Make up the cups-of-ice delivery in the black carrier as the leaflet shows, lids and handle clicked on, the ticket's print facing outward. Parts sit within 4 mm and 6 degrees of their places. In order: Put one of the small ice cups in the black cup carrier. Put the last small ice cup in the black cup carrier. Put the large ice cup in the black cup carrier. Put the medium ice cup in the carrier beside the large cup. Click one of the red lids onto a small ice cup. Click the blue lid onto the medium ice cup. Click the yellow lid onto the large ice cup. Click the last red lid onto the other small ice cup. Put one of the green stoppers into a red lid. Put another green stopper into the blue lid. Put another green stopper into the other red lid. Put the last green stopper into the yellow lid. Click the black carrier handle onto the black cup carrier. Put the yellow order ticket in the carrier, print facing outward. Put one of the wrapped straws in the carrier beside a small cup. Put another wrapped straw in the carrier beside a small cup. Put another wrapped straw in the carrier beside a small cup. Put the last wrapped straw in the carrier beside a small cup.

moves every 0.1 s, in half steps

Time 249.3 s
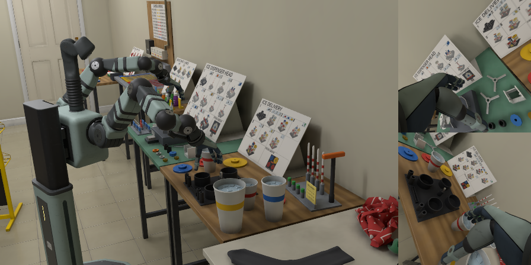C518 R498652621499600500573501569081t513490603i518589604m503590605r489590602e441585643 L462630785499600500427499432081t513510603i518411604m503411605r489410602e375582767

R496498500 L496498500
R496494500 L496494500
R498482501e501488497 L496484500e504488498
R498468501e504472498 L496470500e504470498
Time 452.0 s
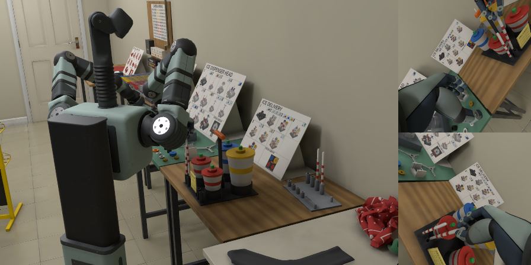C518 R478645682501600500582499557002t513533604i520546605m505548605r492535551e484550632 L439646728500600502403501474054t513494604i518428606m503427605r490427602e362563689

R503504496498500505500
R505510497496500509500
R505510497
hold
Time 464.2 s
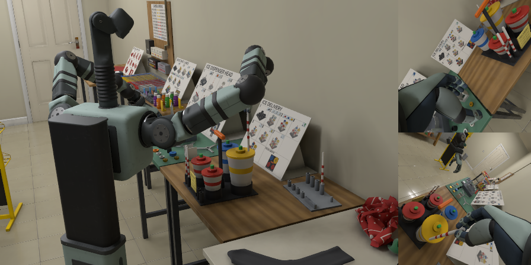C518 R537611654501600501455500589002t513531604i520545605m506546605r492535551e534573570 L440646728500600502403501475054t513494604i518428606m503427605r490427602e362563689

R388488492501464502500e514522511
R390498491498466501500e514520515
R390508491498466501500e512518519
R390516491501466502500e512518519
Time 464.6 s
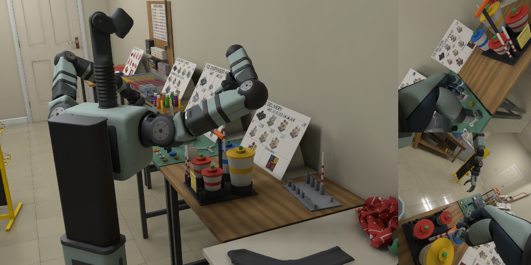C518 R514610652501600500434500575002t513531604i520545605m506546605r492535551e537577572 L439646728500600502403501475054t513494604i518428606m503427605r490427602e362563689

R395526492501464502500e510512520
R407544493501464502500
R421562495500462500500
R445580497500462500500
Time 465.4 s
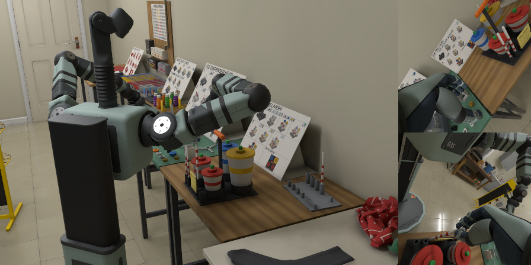C518 R490639651500600500405500532002t513531604i520545605m506546605r492535551e540582583 L439646728500600502403501474054t513494604i518428606m503427605r490427602e362563689

R499544498502488499500
R499522498500494500500
R497510499
hold
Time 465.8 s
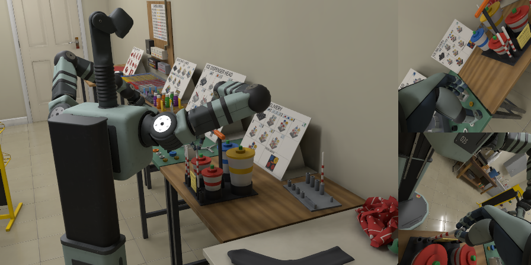C518 R490646651499600500403499526002t513531604i520545605m506546605r492535551e540583585 L439646728500600502403501474054t513494604i518428606m503427605r490427602e362563689

Rt501504499i500499500
hold
hold
hold
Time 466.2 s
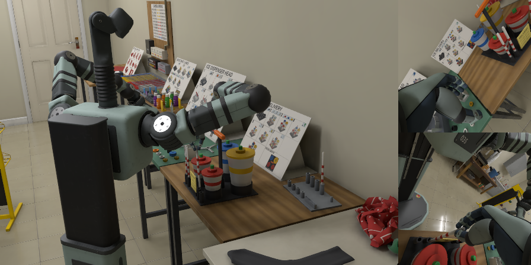C518 R490646651499600500403499526002t514532604i521545605m506546605r492535551e540583585 L439646728500600502403501474054t513494604i518428606m503427605r490427602e362563689

hold
R501500497
hold
hold
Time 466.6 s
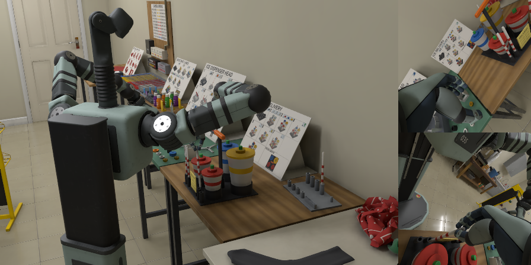C518 R490646651499600500403499526002t514532604i521545605m506546605r492535551e540584585 L439646728500600502403501474054t513494604i518428606m503427605r490427602e362563689

hold
R494498501498498501500
R490498503496498502500
R492500502
hold
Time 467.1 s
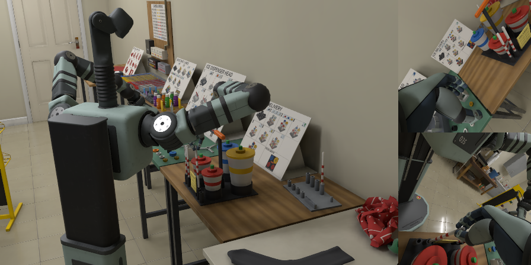C518 R489646651498600498403499525002t514532604i521545605m506546605r492535551e540583587 L439646728500600502403501474054t513494604i518428606m503427605r490427602e362563689

hold
R498500496
hold
hold
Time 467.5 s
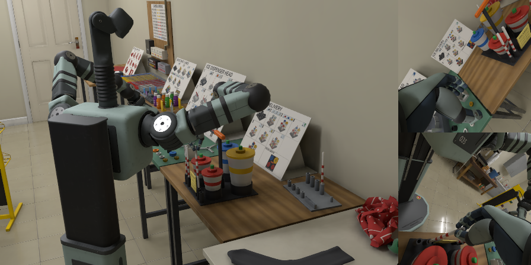C518 R489646651499600498403499525002t514532604i521545605m506546605r492535551e540583587 L439646728500600502403501474054t513494604i518428606m503427605r490427602e362563689

R497502499
R496504497
R496506497
R498508496
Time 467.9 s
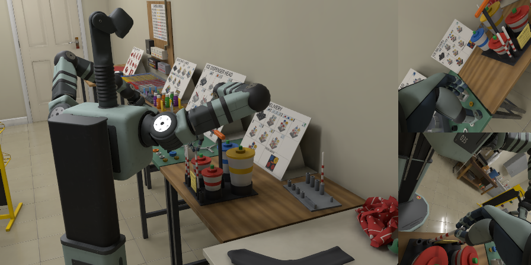C518 R488647651499600498403499525002t514532604i521545605m506546605r492535551e540583587 L439646728500600502403501474054t513494604i518428606m503427605r490427602e362563689

R499510498
R499512498
R497508499
hold
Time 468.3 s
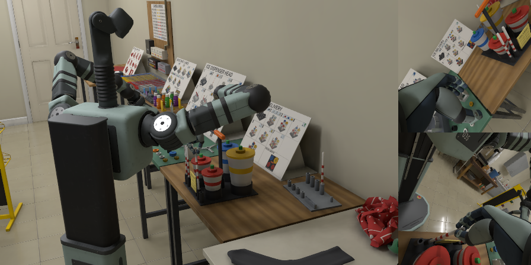C518 R489650651498600498403499525002t514532604i521545605m506546605r492535551e541584588 L439646728500600502403501474054t513494604i518428606m503427605r490427602e362563689

hold
hold
R499518498t499503499
R500536500
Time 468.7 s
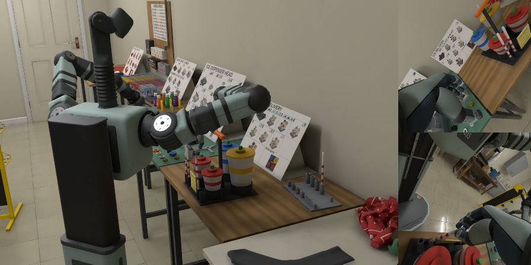C518 R488652651498600498403499525002t513532604i521545605m506547605r492535551e541584588 L439646728500600502403501474054t513494604i518428606m503427605r490427602e362563689

R500540500
R499532498
R499520498
R499510498
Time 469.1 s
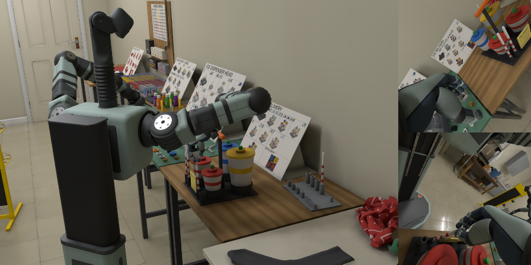C518 R489658651498600498403499525002t513532604i521545605m506547605r492535551e541586590 L439646728500600502403501474054t513494604i518428606m503427605r490427602e362563689

R497504499
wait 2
R499498498
Rt500502499m500499500
Rt500501500i500499500
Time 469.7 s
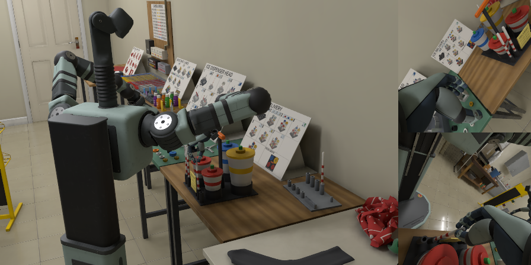C518 R489659651498600498403499525002t513532604i521545605m506547605r492535551e541587590 L439646728500600502403501474054t513494604i518428606m503427605r490427602e362563689

R499496498t500499500i500501500m500501500
hold
Rt500499500i500502500m500501500
Rt500499500m500501500
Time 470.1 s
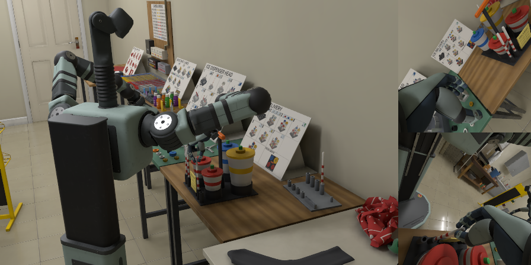C518 R489659651498600498403499525004t513530604i521546605m506548605r492535551e541586590 L439646728500600502403501474054t513494604i518428606m503427605r490427602e362563689

R497494499500502500500t500497500i500503500m500503500
R497468499500506500500t500493500i500508500m500507500r500500501
R504442498500512500500i500508500m500507500r500499503
R536446495499524498500t500495500
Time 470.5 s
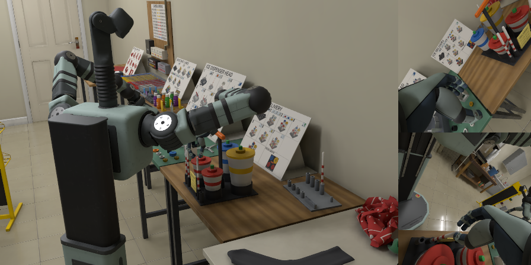C518 R489652651498600499404499530016t513525604i521553605m506554605r492534552e541585587 L439646728500600502403501474054t513494604i518428606m503427605r490427602e362563689

R570466496499534498500i499503500r500500503
R594484495500538500500m500501500
R606496496500538500500r500500501
R611500498500538500500
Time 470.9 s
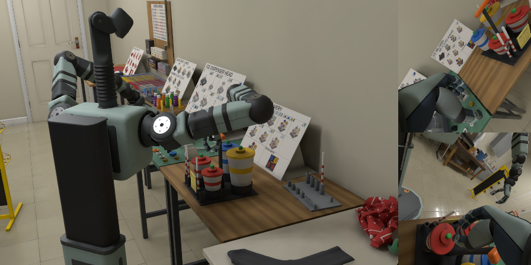C518 R507648651498600499416499553020t513523604i520556605m506556605r492534555e542590575 L439646728500600502403501474054t513494604i518428606m503427605r490427602e362563689

R609500499499538498500
R606498498501538497500
R606498498501540497500
R606498498499540498500
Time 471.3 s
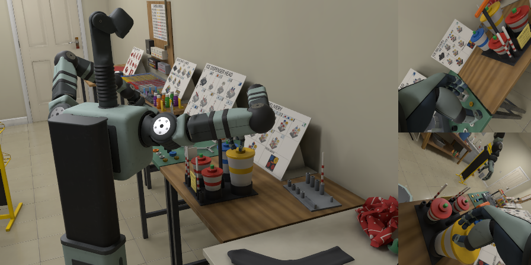C518 R531648651498600500434499575021t513523604i520556605m506556605r492534555e541595569 L439646728500600502403501474054t513494604i518428606m503427605r490427602e362563689

R606500498499538498500
R606498498499538498500
R606498498499538498500
R607498499501538497500
